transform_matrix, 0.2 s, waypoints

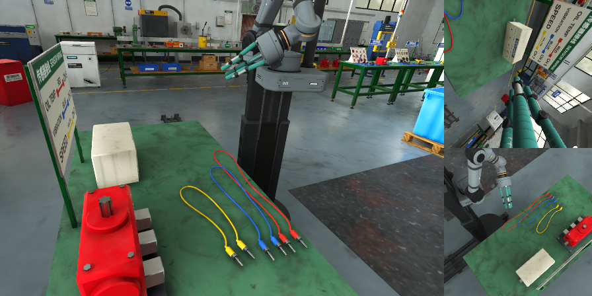R 278 -302 382, -18 -82 -55, 90 -36 23, 26. Base. Camera 1176 -460 539, -88 15 -45, 14 99 6
matrix: 0.389 0.903 -0.183 0.278 0.453 -0.360 -0.816 -0.302 -0.803 0.234 -0.549 0.382; gripper: 0.026
base: 0.000 0.000 0.000

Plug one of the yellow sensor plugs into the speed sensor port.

matrix: 0.390 0.902 -0.185 0.277 0.449 -0.362 -0.817 -0.302 -0.804 0.235 -0.546 0.382
base: 0.053 0.014 -0.079
